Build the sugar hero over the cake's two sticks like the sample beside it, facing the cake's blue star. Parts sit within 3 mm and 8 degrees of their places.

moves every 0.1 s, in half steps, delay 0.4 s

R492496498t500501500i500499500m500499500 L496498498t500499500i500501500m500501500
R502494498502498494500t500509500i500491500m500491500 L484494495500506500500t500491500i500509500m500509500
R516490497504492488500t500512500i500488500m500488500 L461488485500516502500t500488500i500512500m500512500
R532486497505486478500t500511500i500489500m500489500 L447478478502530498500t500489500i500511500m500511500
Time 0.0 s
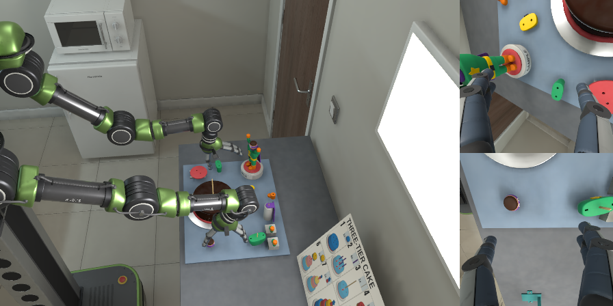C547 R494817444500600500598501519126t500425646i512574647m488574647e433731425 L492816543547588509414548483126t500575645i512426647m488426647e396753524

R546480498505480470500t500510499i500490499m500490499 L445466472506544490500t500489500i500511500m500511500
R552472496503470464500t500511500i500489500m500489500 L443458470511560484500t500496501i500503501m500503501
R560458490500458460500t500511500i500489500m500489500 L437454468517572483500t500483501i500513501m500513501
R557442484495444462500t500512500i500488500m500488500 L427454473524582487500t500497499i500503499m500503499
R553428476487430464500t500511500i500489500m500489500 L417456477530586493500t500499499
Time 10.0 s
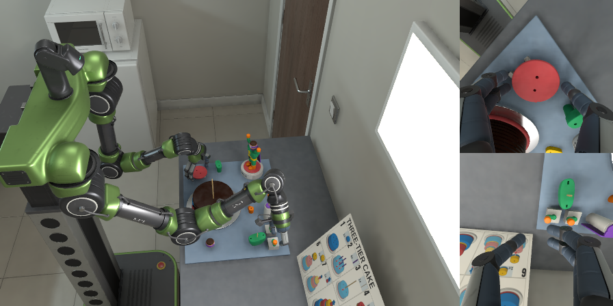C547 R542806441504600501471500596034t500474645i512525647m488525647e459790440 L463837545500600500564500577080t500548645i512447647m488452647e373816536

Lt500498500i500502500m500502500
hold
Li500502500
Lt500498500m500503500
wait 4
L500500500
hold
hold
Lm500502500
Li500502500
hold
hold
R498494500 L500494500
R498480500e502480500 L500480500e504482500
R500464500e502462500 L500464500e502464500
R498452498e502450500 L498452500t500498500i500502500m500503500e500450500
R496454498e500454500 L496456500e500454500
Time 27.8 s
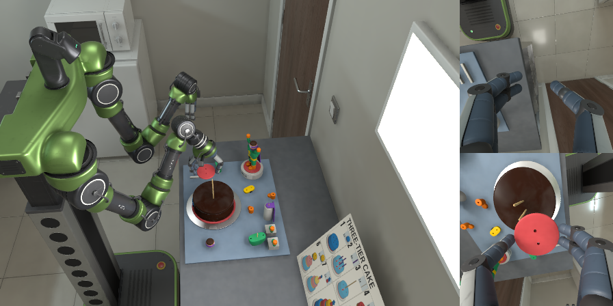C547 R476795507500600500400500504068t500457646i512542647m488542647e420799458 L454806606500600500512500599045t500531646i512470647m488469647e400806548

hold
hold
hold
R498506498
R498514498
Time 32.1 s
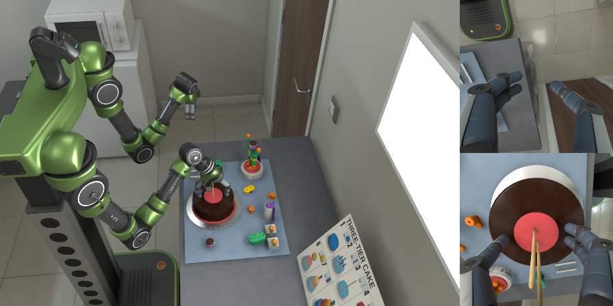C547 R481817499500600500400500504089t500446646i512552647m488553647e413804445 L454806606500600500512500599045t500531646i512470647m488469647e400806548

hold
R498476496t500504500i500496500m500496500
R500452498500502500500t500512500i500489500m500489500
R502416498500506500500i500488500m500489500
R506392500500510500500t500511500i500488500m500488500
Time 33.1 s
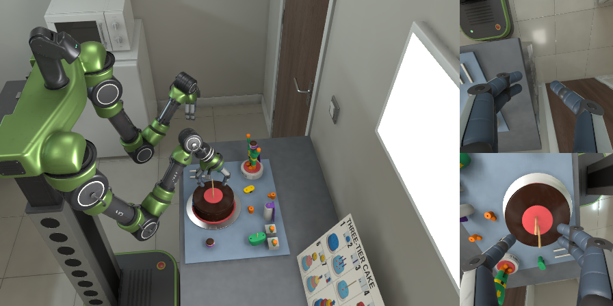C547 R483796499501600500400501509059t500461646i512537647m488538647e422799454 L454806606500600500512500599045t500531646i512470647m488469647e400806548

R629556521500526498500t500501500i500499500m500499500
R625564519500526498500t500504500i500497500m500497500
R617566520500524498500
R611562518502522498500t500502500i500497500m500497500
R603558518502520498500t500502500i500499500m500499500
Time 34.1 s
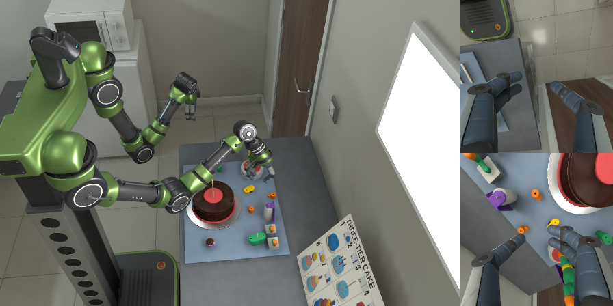C547 R532807509499600499409499542034t500475645i512526646m488526646e450778467 L454806606500600500512500599045t500531646i512470647m488469647e400806548

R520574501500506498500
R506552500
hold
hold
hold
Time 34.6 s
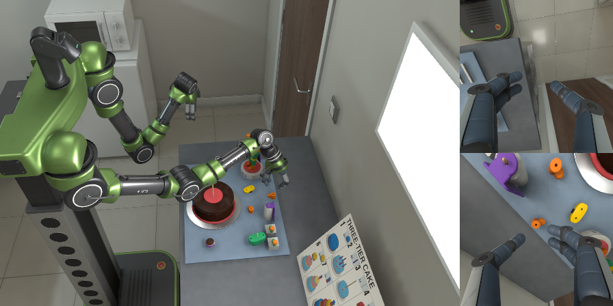C547 R544821511499600499413499549035t500474645i512526646m488526646e458768470 L454806606500600500512500599045t500531646i512470647m488469647e400806548

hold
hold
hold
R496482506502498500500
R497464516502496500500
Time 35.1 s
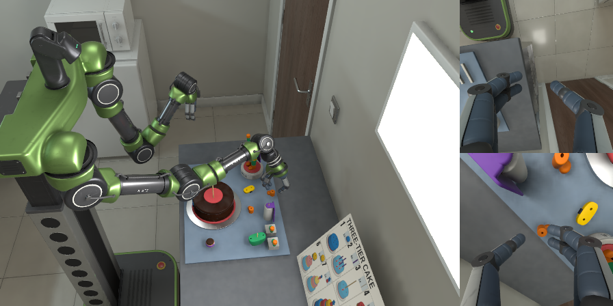C547 R544825511499600499413500550035t500474645i512526646m488525646e458768470 L454806606500600500512500599045t500531646i512470647m488469647e400806548

R497450524502494498500
R495450526500492498500
R495466518
hold
R498492500
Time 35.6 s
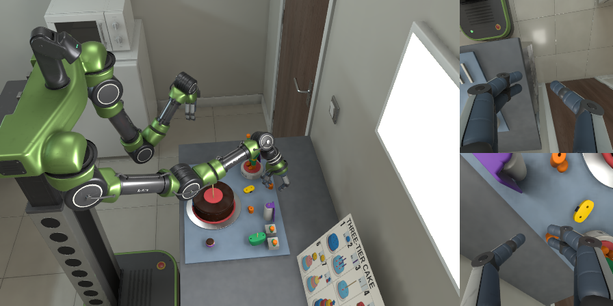C547 R544820514500600500412500548035t500474645i512526646m488525646e458767471 L454806606500600500512500599045t500531646i512470647m488469647e400806548

hold
hold
hold
hold
R498508498e502506500 L498508498e502510502
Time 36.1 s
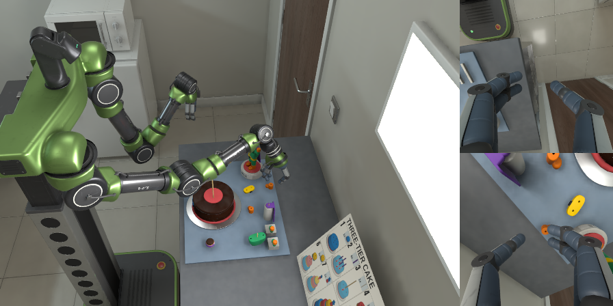C547 R544816516500600500411500546035t500474645i512526646m488525646e458765472 L454806606500600500512500599045t500531646i512470647m488469647e400806548

R498524498e502522500 L498524498e502526502
R498540498e502538500 L498540498e502542500
R498546498e502544500 L498544498e502548502
R498538498e502536500 L498538498e502540502
hold
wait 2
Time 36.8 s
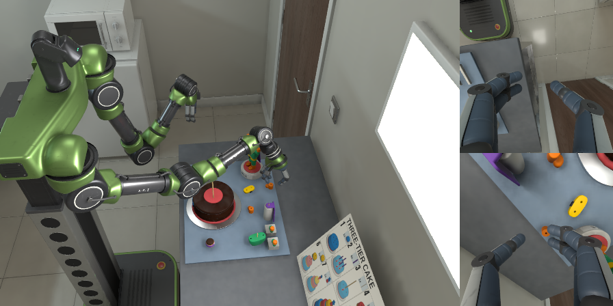C547 R544821516500600500411500546035t500474645i512526646m488525646e458771472 L454811606500600500512500599045t500531646i512470647m488469647e400812548

hold
hold
hold
hold
R498494496 L498494498
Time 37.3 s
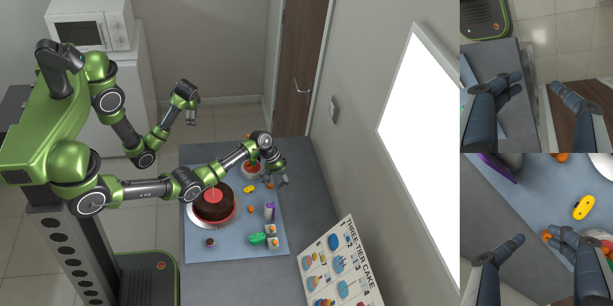C547 R544824516500600500411500546035t500474645i512526646m488525646e458774472 L453814606500600500512500599045t500531646i512470647m488469647e400814548

R498484496e502484500 L498484498e502488502
R498470496e502468500 L498470498e502472502
R498456498e504452502 L498456498e502456500
R498444498e504444502 L498444496e504448502
R496434498e504442502 L498436496e508446506
R496436498e504444502 L498438496e508446506
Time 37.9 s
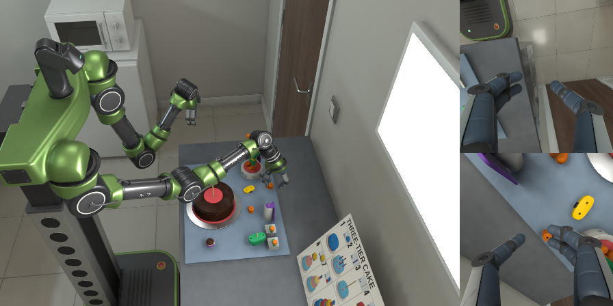C547 R544822516500600500411500546035t500474645i512526646m488525646e458772472 L454812606500600500512500599045t500531646i512470647m488469647e400813548

R498442498e504444502 L498442498e506448504
R498450496e504446500 L498450498e502450502
R498450496e504446500 L498450498e502450502
R498450496e502446500 L498448498e502450502
R496450496e502446500 L498450498e500450500
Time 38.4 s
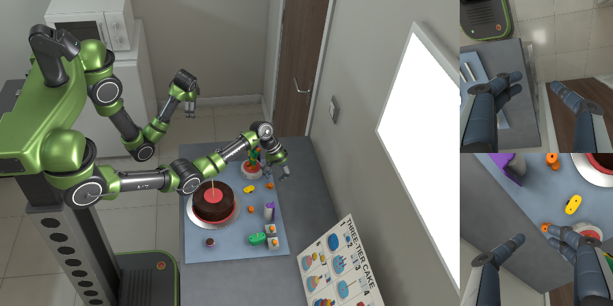C547 R544810516500600500411500546035t500474645i512526646m488525646e458761472 L453800606500600500512500599045t500531646i512470647m488469647e401802549

R496448498e502444502 L498448498e502448500
R498450498e502444502 L498450498e500448500
R498448498e504442502 L498448496e502448500
R498446496e504444500 L498446496e502448502
R498448496e504444500 L498448496e502448500
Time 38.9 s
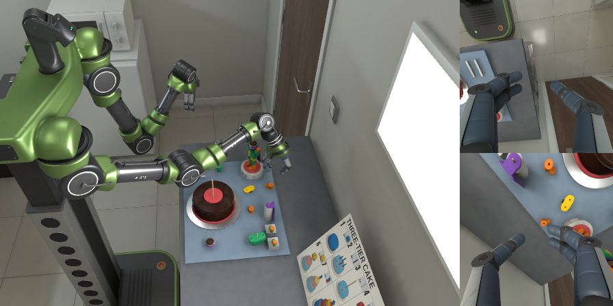C547 R544799516500600500411500546035t500474645i512526646m488525646e458750472 L454789606500600500512500599045t500531646i512470647m488469647e401791549

R498454496e502444500 L498452498e498448498
R498464498e502448500 L498464498e494454496
R496478498e502464500 L498478498e496470496
hold
hold
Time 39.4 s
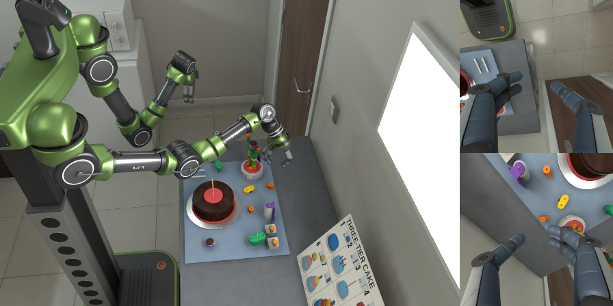C547 R544789516500600500411500546035t500474645i512526646m488525646e458739472 L454778606500600500512500599045t500531646i512470647m488469647e401780549

hold
R485514485500508500500
R471536469500520500500
R450564448500538500500
R435584434502556500500
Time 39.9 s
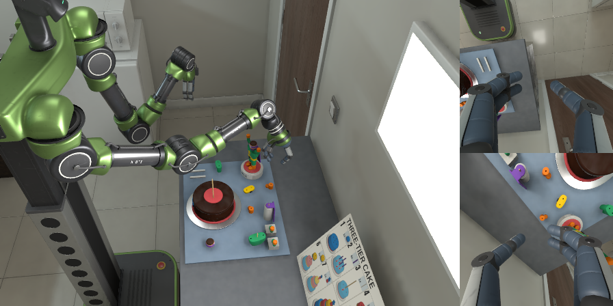C547 R544786516500600500411500546035t500474645i512526646m488525646e458735472 L454776606500600500512500599045t500531646i512470647m488469647e400776548

R427596427500570500500
R423602423500578502500
R423604423500578502500
R427602427500570502500
R446592446500552500500
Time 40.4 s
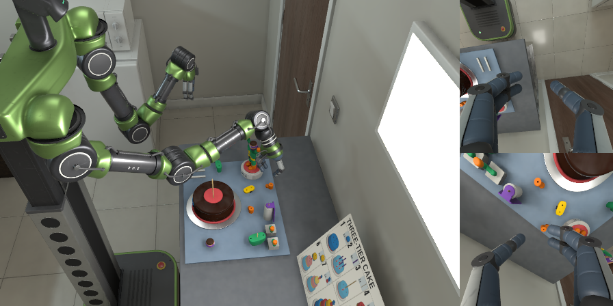C547 R534800506500600501429500570035t500474645i512526646m488525646e451747467 L454776606500600500512500599045t500531646i512470647m488469647e400776548

R467578465498534500500
R483550483
hold
hold
hold
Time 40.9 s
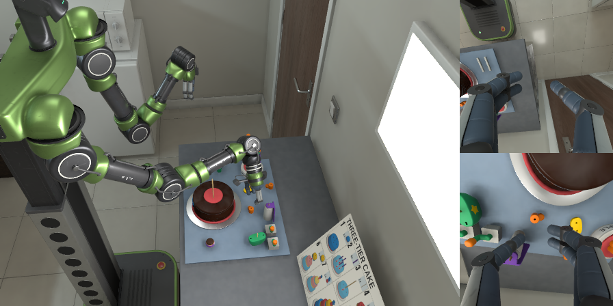C547 R521821493500600501468500595035t500474645i512526646m488525646e444756460 L454776606500600500512500599045t500531646i512470647m488469647e400776548

hold
R498522498502498500500
R498546496
R498556496
R498550498500498500500
R498530500
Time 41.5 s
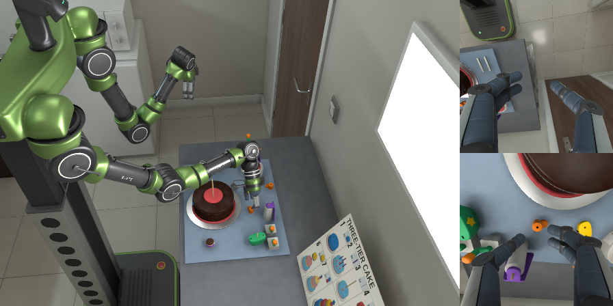C547 R520824493500600500470500595035t500474645i512526646m488525646e445756460 L454776606500600500512500599045t500531646i512470647m488469647e400776548

hold
hold
hold
R498500496t500504500i500496500m500497500
Rm500496500
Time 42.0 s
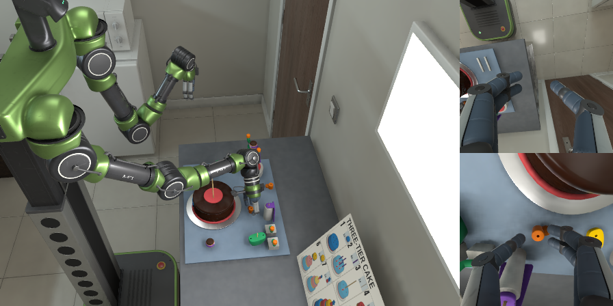C547 R520834493500600500469500595035t500474645i512526646m488525646e447754461 L454776606500600500512500599045t500531646i512470647m488469647e400776548

R498500496t500504500i500496500m500496500
Rt500504500i500496500m500496500
Rt500504500i500496500m500496500
Rt500504500i500496500m500496500
Rt500504500i500496500m500496500
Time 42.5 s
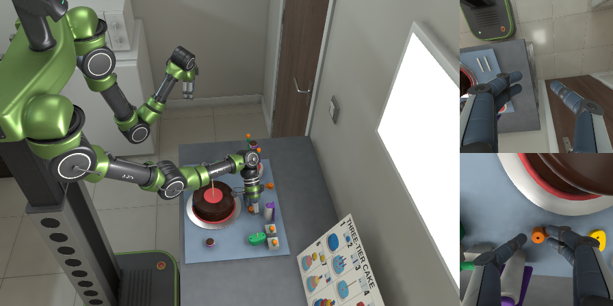C547 R520835492500600500469500595028t500477645i512522646m488522646e447754461 L454776606500600500512500599045t500531646i512470647m488469647e400776548

Rt500504500i500496500m500496500
Rt500504500i500496500m500496500
Rt500502500i500496500m500496500
Rt500501500i500499500m500499500
Rt500502499
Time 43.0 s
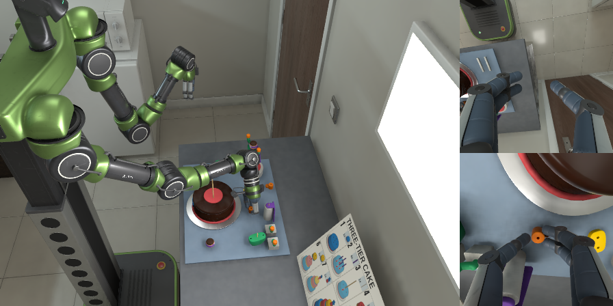C547 R520835492500600500469500595016t500483645i512516646m488517646e447754461 L454776606500600500512500599045t500531646i512470647m488469647e400776548

hold
Rt500503499i500498499m500498499
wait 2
R498476498500498500500
R498452498500492500500
R498424496500480500500
R498404496500468500500
R496388496500454500500
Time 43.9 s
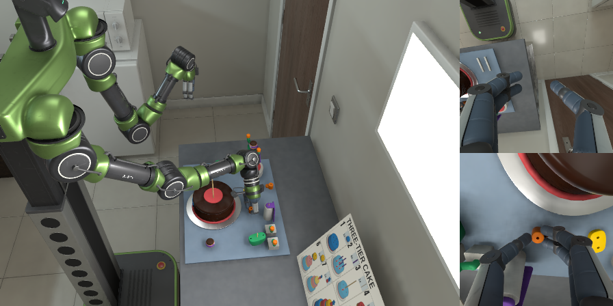C547 R520835492500600500469500595014t500484645i512515646m488515646e446754461 L454776606500600500512500599045t500531646i512470647m488469647e400776548

R494378498500444500500
R484376503500434498500
R468378505500428498500
R444390512500422500500
R419404519500420500500
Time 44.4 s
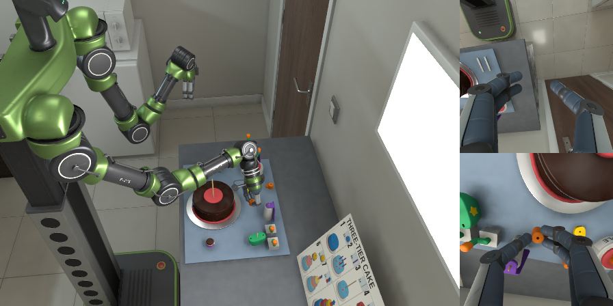C547 R520817492500600500450499586014t500484645i512515646m488515646e440761457 L454776606500600500512500599045t500531646i512470647m488469647e400776548

R391428526500416500500
R369450533500414500500
R357468536500418500500
R359480535500428502500
R387500528500446502500
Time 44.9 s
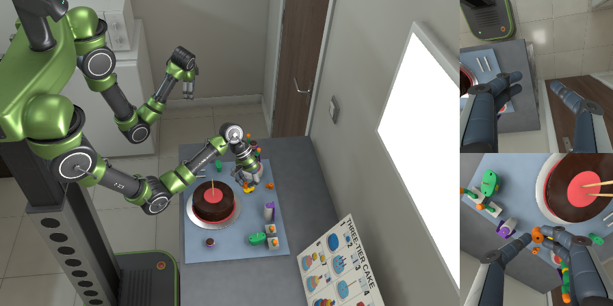C547 R510793495500600501412500547013t500485645i512515646m488515646e429768452 L454776606500600500512500599045t500531646i512470647m488469647e400776548

R421518519502464502500
R456522510502480502500
hold
hold
hold
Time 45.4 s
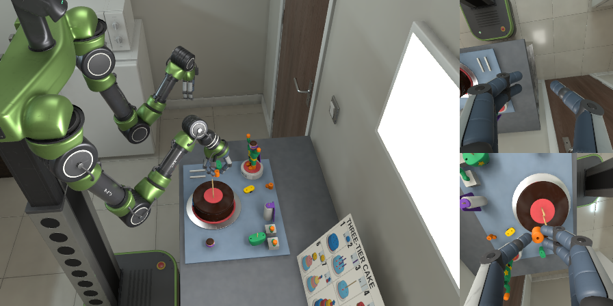C547 R482788502500600500400500495013t500485645i512515646m488515646e413774445 L453776606500600500512500599045t500531646i512470647m488469647e400776548

hold
R508506492
R515512485498500502500
R515512485
hold
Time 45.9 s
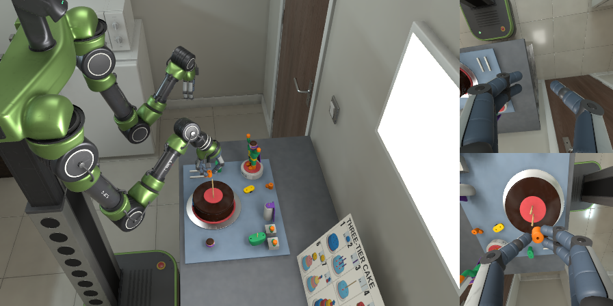C547 R479790504499600501401499489013t500485645i512515646m488515646e411775444 L454776606500600500512500599045t500531646i512470647m488469647e400776548

hold
hold
hold
R498500498502500498500
hold
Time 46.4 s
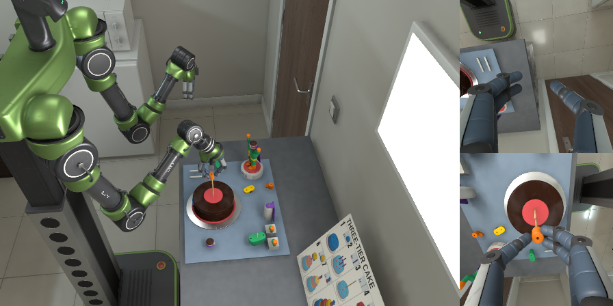C547 R481792502498600500401498489013t500485645i512515646m488515646e412775443 L454776606500600500512500599045t500531646i512470647m488469647e400776548

R498506498
R498510498
R498518498
R498524498
R498536498
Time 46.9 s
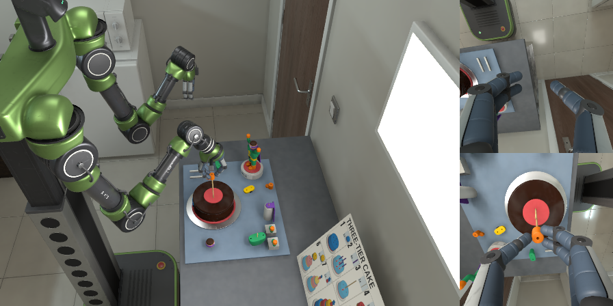C547 R481793502499600501401499489013t500485645i512515646m488515646e412775443 L454776606500600500512500599045t500531646i512470647m488469647e400776548

R498548498
R498558498
R498562498
R498562498
R498560498
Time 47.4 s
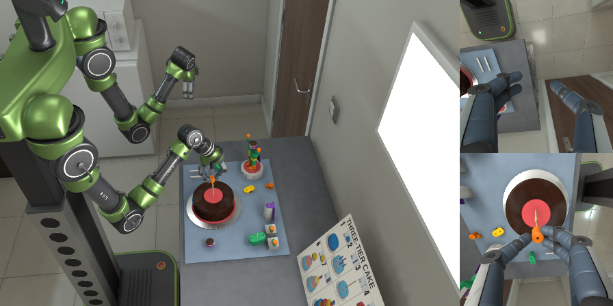C547 R481799502499600500401499489013t500485645i512515646m488515646e410776441 L454776606500600500512500599045t500531646i512470647m488469647e400776548

R498550498
R498536498
R498520498
hold
hold
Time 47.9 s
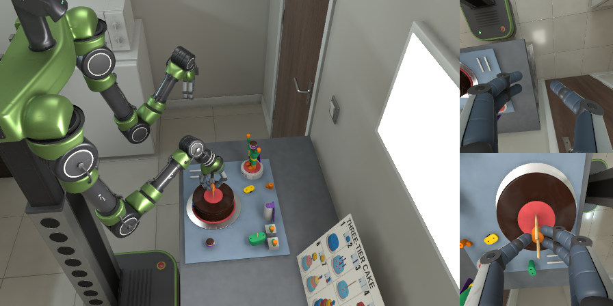C547 R482812502499600500401499489013t500485645i512515646m488515646e407776438 L454776606500600500512500599045t500531646i512470647m488469647e400776548

hold
Rt500501500i500499500
Rm500499500
Rt500499500i500501500m500501500
Rt500498500i500502500m500502500
Rt500496500i500504500m500504500
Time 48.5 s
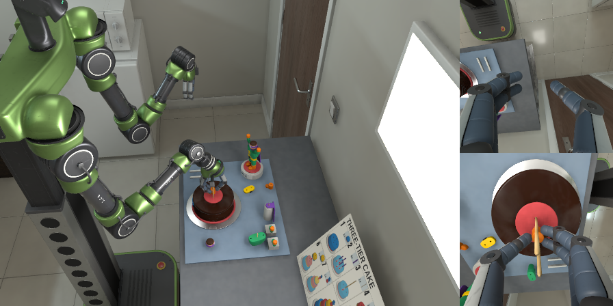C547 R482815502499600501401499489013t500485645i512515646m488515646e407777438 L454776606500600500512500599045t500531646i512470647m488469647e400776548

Rt500495500i500505500m500505500
Rt500493500i500507500m500506500
Rm500505500
hold
hold
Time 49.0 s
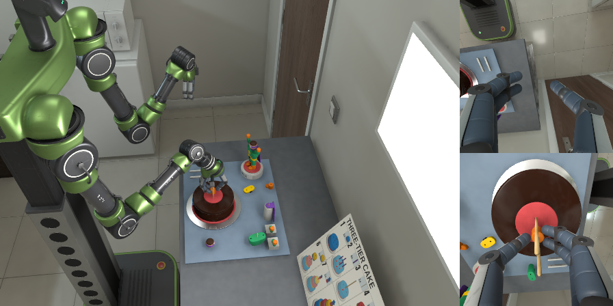C547 R482815502499600501401499489021t500481645i512518647m488519646e407777438 L454776606500600500512500599045t500531646i512470647m488469647e400776548

Rt500499500
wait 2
R498476496 L517500479500504500500t500498500i500501500m500502500
R498448496500502500500 L539500460500508500500t500497499i500502499m500503499
R500408496500508500500 L567502433500514500500t500496500i500504500m500504500
R504380490500512500500 L587504417500520500500t500497499i500502499m500502499
R517366469500518500500 L600504404500528500500i500501500m500502500
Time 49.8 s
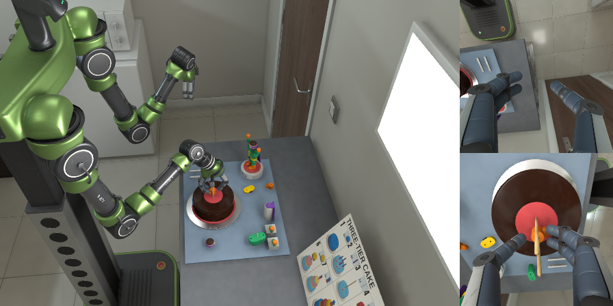C547 R481815502499600500401499489032t500475646i512524647m488524647e407776438 L454776606500600500512500599045t500531646i512470647m488470647e400776548

R532372441500522500500 L606504398500532498500t500499500
R550410408500526500500 L608504394500536498500t500498500i500501500m500502500
R563454379500526500500 L608504394500538498500m500501500
R573494365498528500500 L608504394500542498500t500499500
R577518359498530500500 L608504394498544498500t500499500i500501500m500502500
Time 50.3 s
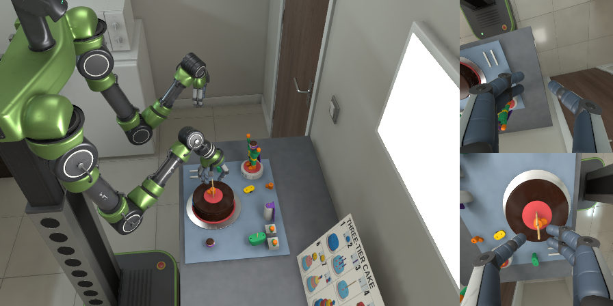C547 R483793499499600501400499497032t500475646i512524647m488524647e413775443 L470777591499600500526500597037t500527645i512473646m488473646e407775545

R577530359498530498500 L608504394498546498500i500500501m500501500
R577534359498530498500 L608504396498546498500t500498500i500501500m500501500
R577534361498530498500 L608506396500548498500t500501500i500502500
R577532361498528498500 L608504398500548498500
R577532363498526498500 L608504398500548498500i500501500
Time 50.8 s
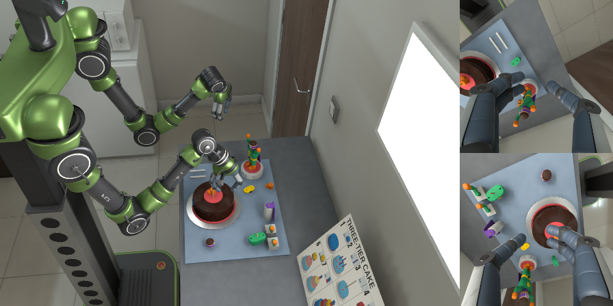C547 R498787474499600501402499518032t500475646i512524647m488524647e417775437 L495778569500600500554500584034t500525645i512473646m488475646e417772540

R573534367498522498500 L608506398498546498500m500499500
R560538392498518498500 L608514400498546498500
R543538422500512498500 L604526402498544498500
R522528457 L593554412500544498500
L577582427500542498500
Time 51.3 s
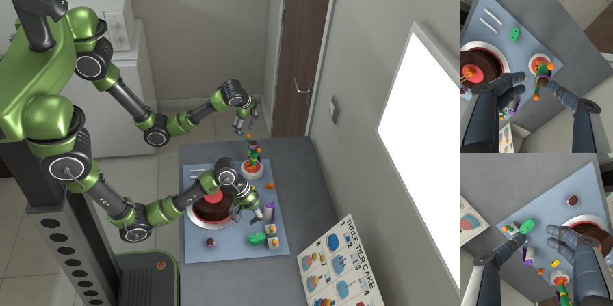C547 R516794444499600501408499538032t500475646i512524647m488524647e424774431 L519780547500600501580500561034t500526645i512475646m488475646e431765535

L554614450500538498500
L533632473498536498500
L514642489498532498500
L504640500498528498500
L498622504498520498500
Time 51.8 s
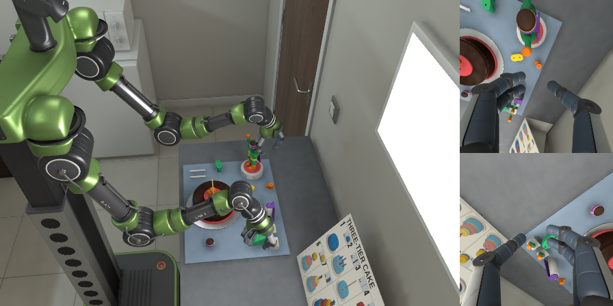C547 R523800430500600501410499544032t500475646i512524647m488524647e426773429 L540790527499600501595501532034t500526645i512475646m488475646e441759529

R498500500 L496598504500512498500
L496560504
L496528502500502498500
hold
hold
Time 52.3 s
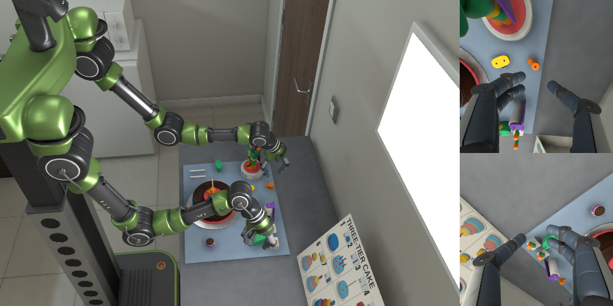C547 R523800431500600500410500544032t500475646i512524647m488524647e426773429 L543819524499600500599501511034t500526645i512475646m488475646e439760530

hold
hold
hold
R498498502
hold
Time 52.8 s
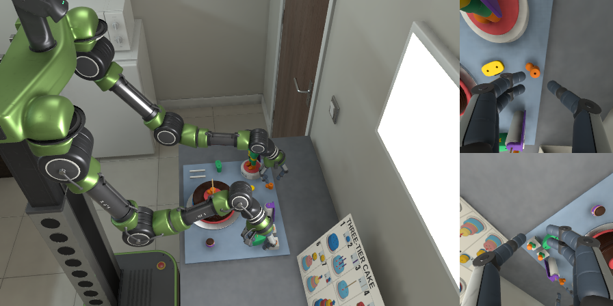C547 R523801431500600500410500544032t500475646i512524647m488524647e426773429 L543824525500600500600500509034t500526645i512475646m488475646e439760530

hold
R498498502
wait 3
L498522502500502500500
L498546502500504500500
L496558502
L496552502
L498534502
hold
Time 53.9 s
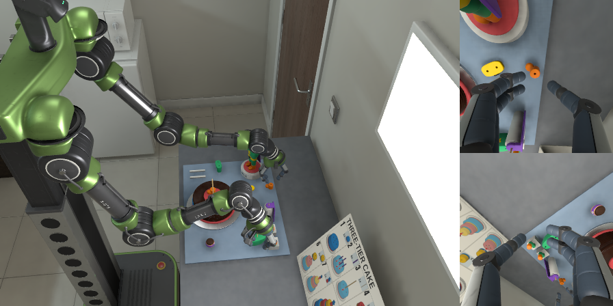C547 R523801431500600500410500544032t500475646i512524647m488524647e426773429 L543826525500600500600500509034t500526645i512475646m488475646e440760530

L498502500
hold
hold
hold
Lt500497500i500504500m500504500
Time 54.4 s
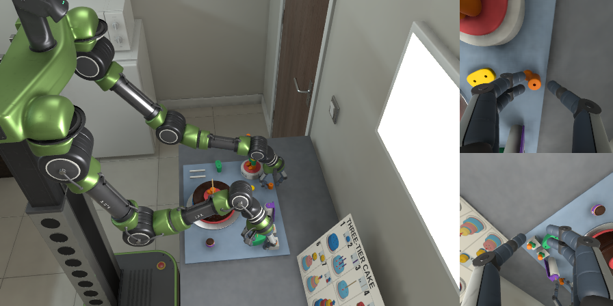C547 R523801431500600500410500544032t500475646i512524647m488524647e426773429 L543835525500600500600500508034t500526645i512475646m488475646e441758530

Lt500496500m500505500
Lt500496500i500504500
Lt500496500i500504500m500505500
Lt500496500i500504500m500505500
Lt500496500i500504500m500505500
Lt500496500i500504500m500505500
